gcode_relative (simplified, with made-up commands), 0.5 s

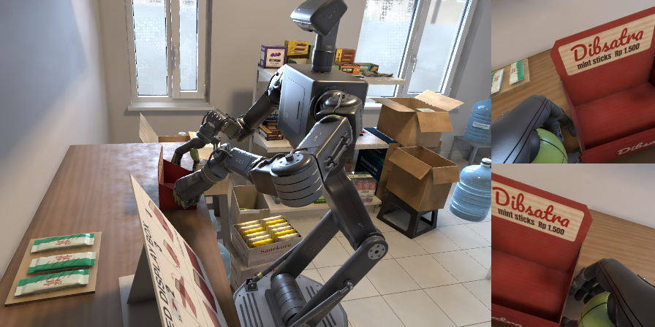R 436 -84 32, 6 33 -94, 98 -20 0, 31, tips 15 24 124, 21 70 125, 4 70 125, -13 70 122, -27 73 109. L 440 107 32, 0 -35 -94, -100 -3 1, 7, tips 13 -32 122, 16 -63 123, 7 -44 71, -10 -40 63, -21 -39 57. Base. Camera 500 1037 597, -22 -88 -42, -97 21 7

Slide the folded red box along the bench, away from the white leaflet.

T1 G91 G1 X23.9 Y-51.2 Z-1.1 A0.2 B0.1 C0.7 S31.1
T1 M100 (index) -0.1 0.5 1.0
T2 G91 G1 X21.4 Y-51.3 Z0.3 A0.2 B0.2 C1.0 S13.5
T2 M100 (thumb) -0.7 6.2 1.2
T2 M100 (index) -1.3 -4.8 1.5
T2 M100 (middle) 0.1 0.0 -3.3
T2 M100 (ring) 0.1 -0.5 -2.8
T2 M100 (little) 0.1 -1.4 -2.8
